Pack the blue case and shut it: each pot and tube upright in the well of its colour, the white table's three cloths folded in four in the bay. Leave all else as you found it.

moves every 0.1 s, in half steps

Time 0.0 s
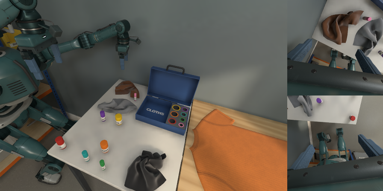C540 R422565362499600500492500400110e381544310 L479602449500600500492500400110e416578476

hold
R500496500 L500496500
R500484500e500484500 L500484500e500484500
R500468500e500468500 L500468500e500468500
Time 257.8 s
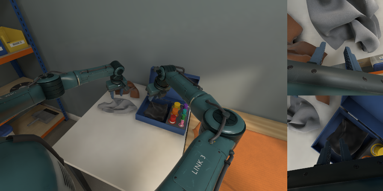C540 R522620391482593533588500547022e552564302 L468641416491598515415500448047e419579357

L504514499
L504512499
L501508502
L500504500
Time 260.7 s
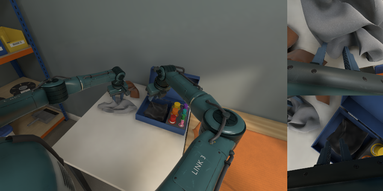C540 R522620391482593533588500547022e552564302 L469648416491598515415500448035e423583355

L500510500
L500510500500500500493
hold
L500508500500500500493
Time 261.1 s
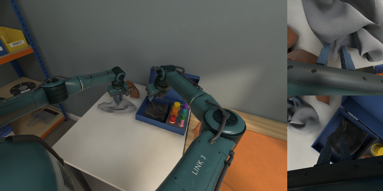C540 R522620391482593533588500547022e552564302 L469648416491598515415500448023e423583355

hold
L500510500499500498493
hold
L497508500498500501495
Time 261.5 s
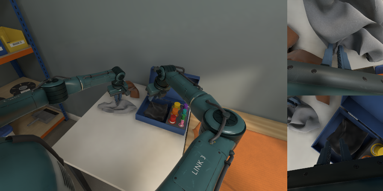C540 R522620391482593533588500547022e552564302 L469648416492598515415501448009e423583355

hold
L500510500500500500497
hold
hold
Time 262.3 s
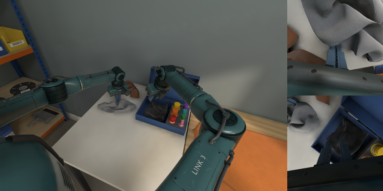C540 R522620391482593533588500547022e552564302 L469648416491598516415501448002e422583355

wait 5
R499500498500500500508 L499502498497500500500
R499498496501498502500 L499490496497498500500
R497494490504498502500 L499466493497494500500
R496492483505498503500 L501442489496492498500
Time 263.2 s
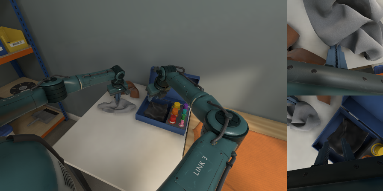C540 R522620391481592534588500548030e554564300 L469647416491599514415500447002e421582356

R492490478509498505500 L500426484493492498500
R492488475509498505500 L500422482493490498500
R491488474509498505500 L500432482495482497500
R491488476509498508500e524496470 L499446483496474495500
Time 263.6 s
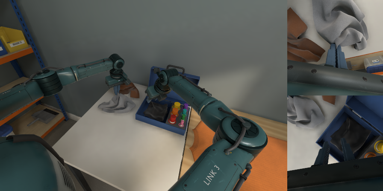C540 R520617385477589540587500549030e560563294 L469630412493599509421500439002e417576358

R491488476509498508500e524496467 L499456483497470497500
R492488475509498505500e523498468 L499456483497470497500
R491488474509496505500e521500469 L500458482497470497500
R491490474509496505500e518498472 L499460480497470497500
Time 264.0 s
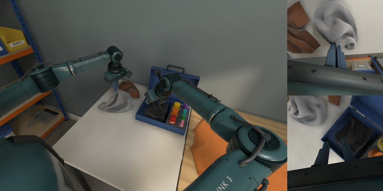C540 R518614379473584546586500551030e565563287 L469620408494600506436501423002e414572359

R491488476509498505500e520504468 L499460480497468497500
R492488475509498508500e518504469 L497458481497468497500
R492488475509496508500 L500458482497470497500
R491488474509496505500 L500460482497470497500
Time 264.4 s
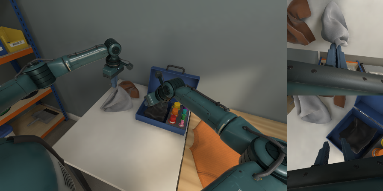C540 R516612374468579551585500553030e569563280 L469611404495600503456501410002e412569360

R490488475509498505500 L500460482497470497500
R491490474509498505500 L499458480497468497500e487480500
R491492474508498506500 L499458480499468496500
R491492474508496506500 L499460480499470496500
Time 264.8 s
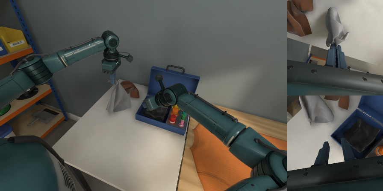C540 R514609368464574556584500554030e572564274 L469602400497600501478500402002e409566360

R490492475511496507500 L497460481497470497500e487478500
R491492474511498507500 L498462478497470497500e482472500
R491492471508498506500 L498464478499470496500e480470501
R490494472508498506500 L496468480502468496500e477470501
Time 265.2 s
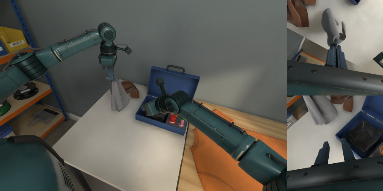C540 R512607363459568561583500556030e574566267 L469594395500600500500500400002e406560361

R488496471509498508500 L496470483502468496500e479468499
R488498471509496508500 L495472481502470496500e479472499
R490498472508496506500 L496472480502470496500e477476498
R490496472508498506500 L496472480502470496500e483476498
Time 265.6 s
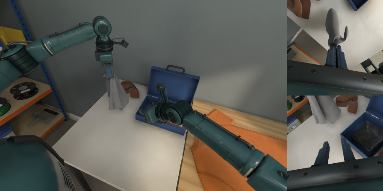C540 R510607356455562564582500557030e576567260 L468588391503600502524501403002e401554360

R490498469508498506500 L495472481500470497500e479470494
R490498469509498508500 L493470480500468497500
R490498472511498507500 L495470478502468496500
R490498472509496505500 L495472478502470496500
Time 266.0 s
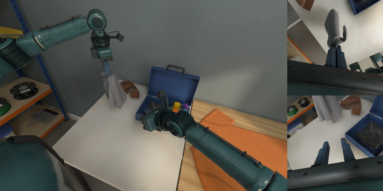C540 R507606350451555568581500558030e577569252 L466581387505600504546501411002e397549360

R488498471508496506500 L493472480502470496500
R488498471508498506500 L493472480502470496500e484472493
R490498472508498506500 L495470478503468497500e483464488
R490498469509498508500 L495472478503468497500e485468489
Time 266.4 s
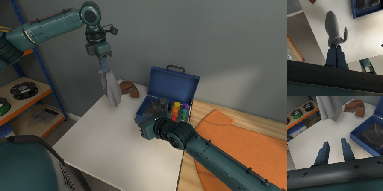C540 R505606344447548570580500560030e578570245 L465575382506600507565501424002e394544358

R490496469509498508500 L493472480502470496500
R488496471508496506500 L495472481502470496500
R490498475508496506500 L496474483500472497500
R492498478507498505500 L496478485500476497500
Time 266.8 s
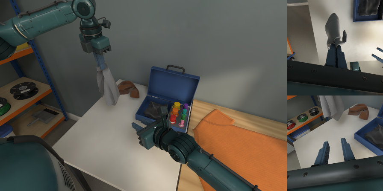C540 R503605338444542571579500562030e577571238 L464570378507599510579501438002e392540357

R494500484505498503500 L495484488502484499500
R497500490 L496492493502490499500
R499500496501500502500 L500498497
hold
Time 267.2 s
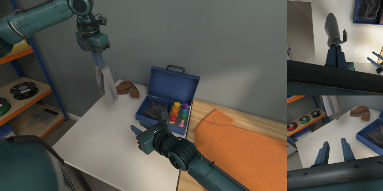C540 R502605335442538572578500562030e577572235 L463567376507599511585500447002e391538356

hold
hold
hold
hold
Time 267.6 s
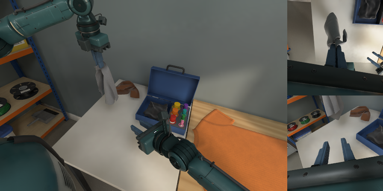C540 R502605335442538572578500562030e577572235 L464567376507599511585500447002e391538356

hold
hold
hold
hold
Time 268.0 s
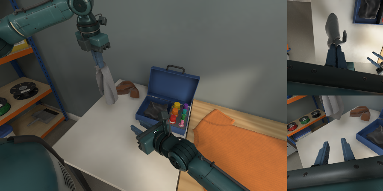C540 R502605335442538572578500562030e577572235 L464567376507599511585500447002e391538356

hold
hold
hold
hold
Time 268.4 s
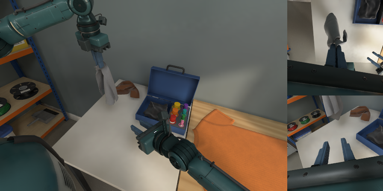C540 R502605335442538572578500562030e577572235 L464567376507599511585500447002e391538356

hold
hold
hold
hold
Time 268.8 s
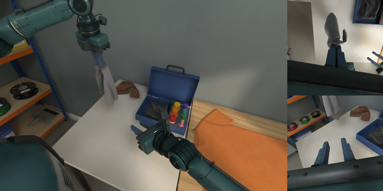C540 R502605335442538572578500562030e577572235 L464567376507599511585500447002e391538356

hold
hold
hold
hold
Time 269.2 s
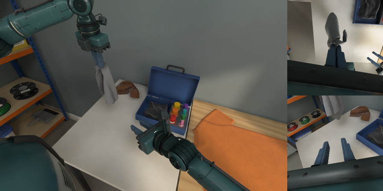C540 R502605335442538572578500562030e577572235 L464567376507599511585500447002e391538356

hold
hold
hold
hold
hold
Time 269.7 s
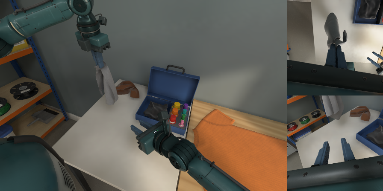C540 R502605335442538572578500562030e577572235 L464567376507599511585500447002e391538356

hold
hold
hold
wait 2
R492500506500500500496
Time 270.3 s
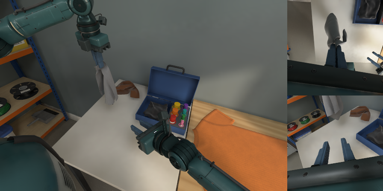C540 R502605335442538572578500562029e577572235 L464567376507599511585500447002e391538356

R483496511500502500500
R470492523501504502500
R456486534504506502500
R443484545504506502500
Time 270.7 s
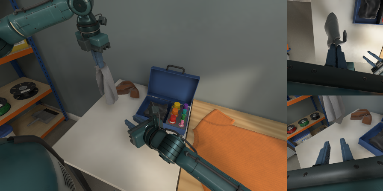C540 R494603341444537574580500560026e577575245 L464567376507599511585500447002e391538356

R436480548504508502500
R433478548505514503500e476552603
R433478545508518506500e464558603
R432478541511522507500e451566603
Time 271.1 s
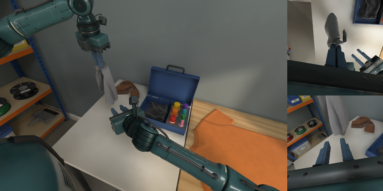C540 R480599351451532581586500552026e572586266 L464567376507599511585500447002e391538356

R433478538511526507500e434570605
R437478534514528507500e422570596 L500498500
R443482532515528506500e415562586
R451486528515528506500e415554573
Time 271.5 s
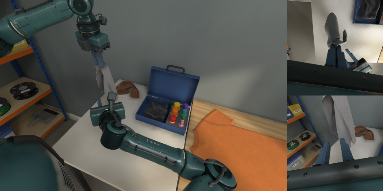C540 R467594358467521592594500533026e557600287 L464567376507599511585500447002e391538356

R458488525517526504500
R464490519517524504500
R470492517513520503500
R479496512508514504500
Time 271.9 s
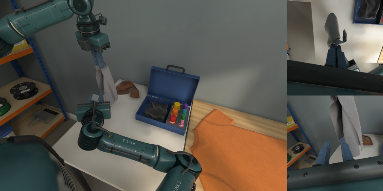C540 R460593362481511598598499519026e540609297 L464567376507599511585500447002e391538356

R488498507507510502500
R494498502503504500500
hold
hold
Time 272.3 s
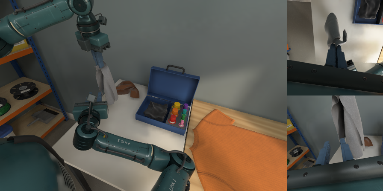C540 R458592363485509599599500515026e536611299 L464567376507599511585500447002e391538356

hold
R500502503
R499502508
R500502516
R499502524
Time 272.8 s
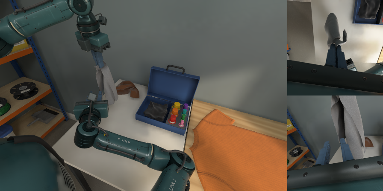C540 R458592366485509599599500515026e536610299 L464567376507599511585500447002e391538356

R497502531e498490510
R497502534e496488511
R497504534e495492509
R497506534e491496508
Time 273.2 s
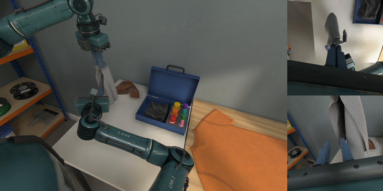C540 R458593373485509599599500515026e535609301 L464567376507599511585500447002e391538356

R496510532e491498505
R495518528e493500504
R497526518
R498532510
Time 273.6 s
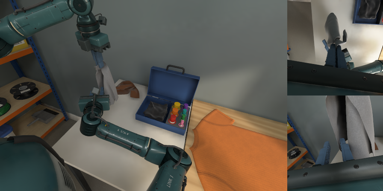C540 R457598378485509599599500515026e534609302 L464567376507599511585500447002e391538356

R499532506
R500526503
R500520500
R500512500
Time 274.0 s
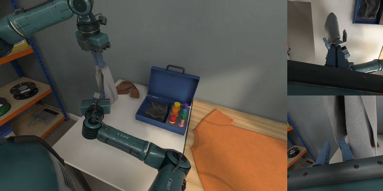C540 R457603379485509599599500515026e534612300 L464567376507599511585500447002e391538356

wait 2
R500500500
hold
R500500500500500500474
R501500502
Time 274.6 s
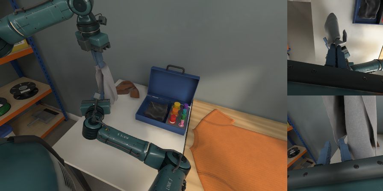C540 R457603379485509598599500515017e534612299 L464567376507599511585500447002e391538356

hold
R504500502
R504502502
R504502502
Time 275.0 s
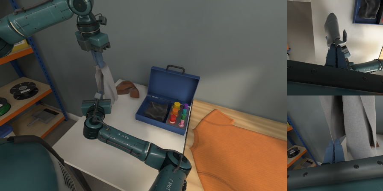C540 R457603379485509598599500515002e534612299 L464567376507599511585500447002e391538356

R504502502
R504500502
R503500503
hold
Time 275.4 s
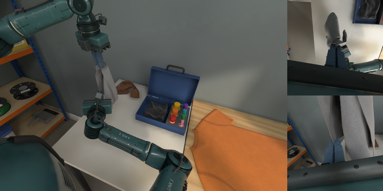C540 R458603380485509599599500515002e534612299 L464567376507599511585500447002e391538356

R501500502
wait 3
R499502496497502500500 L500502500500496500500
R501502492494502499500 L503504500500492500500
R501504486492504499500 L506506501500486500500
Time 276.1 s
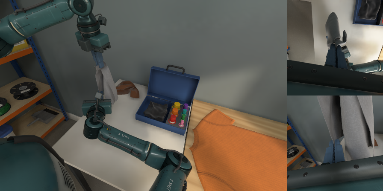C540 R458604379486511598599500514002e534612299 L464568376507599511586500450002e391538356

R502504480489506499500 L510510499498480501500
R501508473483508498500e492494509 L513512500498474501500
R501508470480508498500 L513514503498470501500
R501506470479510497500 L513514503499468498500
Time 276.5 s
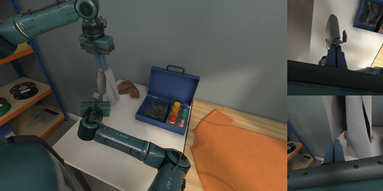C540 R459605374491522597600500509002e533611300 L466570376504599511594500466002e394538356

R503506469479510497500 L513516500499470498500
R504506471479510499500 L513514500498470501500
R504504471480508501500 L513514500498470501500e517494496
R505502472479508499500 L516514500497470500500
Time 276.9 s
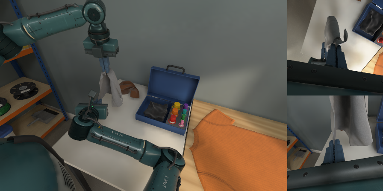C540 R460606367498537593600500502002e529612302 L469573376501599510599500488002e398538356

R504500473479510499500 L513514500499470498500
R504500473480510501500 L513516500499468498500
R505498472480510501500 L513516500497470500500
R507496474479510499500 L514514501497470500500
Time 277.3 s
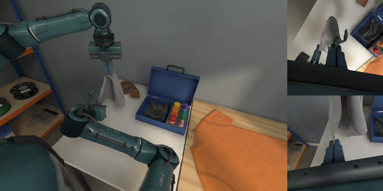C540 R461606361504550586600500496002e525612304 L472576376499600509599500511002e401539356

R506496476480510501500e480490514 L514514501497470500500
R506496476480510501500 L514514501499470498500
R506494476478508502500e487484516 L513514500499470498500
R508492478478508502500e518432534 L513516500499468498500
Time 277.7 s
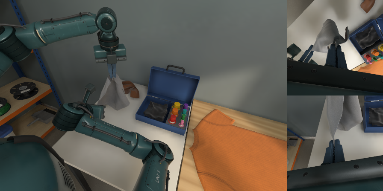C540 R462605356508563577599500489002e521609307 L475579377498600507594500533002e405540356

R509490480481508503500e536400540 L513516500497468500500
R512490480480510501500e531404531 L514514501497470500500
R513490479478510502500e519422520 L516514500499470498500
R512490480478510505500e516436513 L514514501499470498500
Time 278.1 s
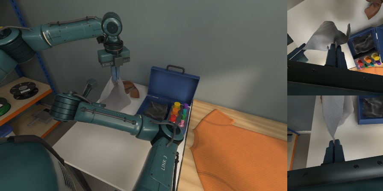C540 R464603351512574567598500482002e527590314 L478583377497600505584500554002e408541356

R510490481478508505500e512450508 L513516500499470498500
R512488483480508504500e512456505 L513514500499470498500
R513486484480508504500e513462503 L513514500499470498500
R513484487481510505500e511466501 L514514501497470497500
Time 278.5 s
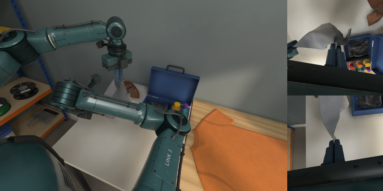C540 R467600348513583554597500476002e529580315 L481586377497600503570500572002e411542355

R513484487481510505500e513468500 L514516501497470497500
R514486488480508504500e512464498 L513516500499470498500
R515484490480508507500e515464496 L513514500500468497500
R515484490480510507500e519462495 L514514501500468497500
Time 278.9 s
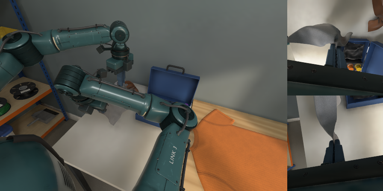C540 R470597345512591540595500470002e532572315 L483589377498600501551500586002e413543355

R515484490480510507500e516468494 L514514501499470498500
R515484493484508506500e515470493 L513512500499474498500e509500498
R512486495487506506500e511478494 L510510499500478497500
R509492495490504503500e511482494 L507510499499484498500
